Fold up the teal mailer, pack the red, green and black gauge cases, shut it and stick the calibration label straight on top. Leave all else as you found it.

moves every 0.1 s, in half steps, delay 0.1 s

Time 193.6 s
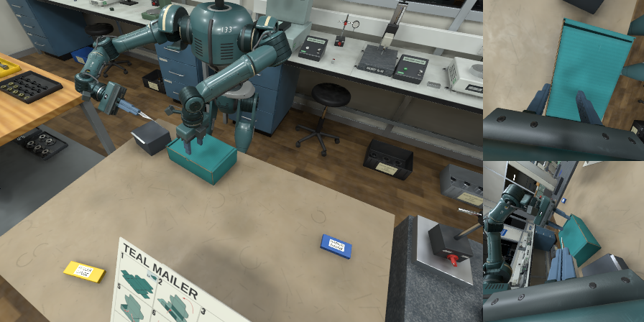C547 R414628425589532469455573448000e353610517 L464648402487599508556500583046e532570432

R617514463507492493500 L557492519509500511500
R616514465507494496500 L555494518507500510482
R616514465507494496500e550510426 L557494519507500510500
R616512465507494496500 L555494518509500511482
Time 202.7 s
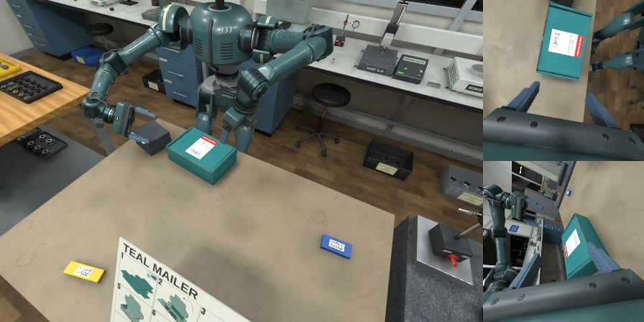C547 R426636412594527481467582453088e365616497 L497624396472594519557500582089e564567439

hold
hold
hold
hold
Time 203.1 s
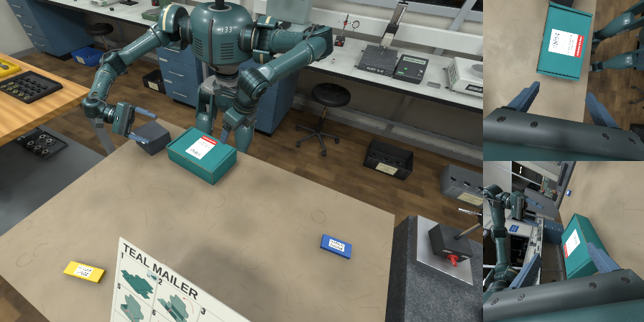C547 R426636412594527481467582453088e365616497 L497624396472594519557500582089e564567439

done
